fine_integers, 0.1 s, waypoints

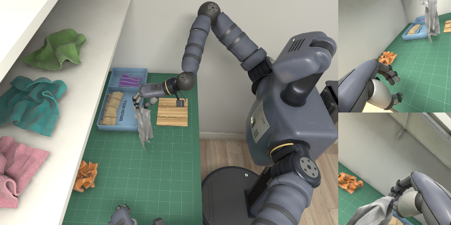R 576 -96 1077, 47 5 -88, 88 9 47, 0, tips 15 41 123, 23 56 125, 7 57 125, -10 43 56, -22 42 51. L 580 298 922, -4 -32 -95, -70 69 -20, 23, tips 15 -27 124, 24 -66 125, 6 -66 125, -10 -40 66, -22 -39 60. Base. Camera 427 546 1840, 3 -63 -78, -100 -5 0
57613,-9552,107705,18493,20595,5141,21,1522,4117,12263,2308,5580,12464,651,5696,12499,-1004,4334,5569,-2186,4154,5077,57980,29839,92166,11021,-27367,4306,2338,1467,-2749,12432,2371,-6581,12516,606,-6593,12520,-998,-4011,6575,-2163,-3881,5953,0,0,0

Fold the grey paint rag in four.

55468,-6653,107705,18140,20974,5239,0,1629,4840,12020,2227,5128,12294,637,5291,12307,-1016,4361,5546,-2149,4153,5079,57955,29940,92169,11077,-27339,4438,2310,1483,-2839,12436,2367,-6493,12513,602,-6506,12514,-1001,-4094,6584,-2116,-3891,5913,-8,0,1
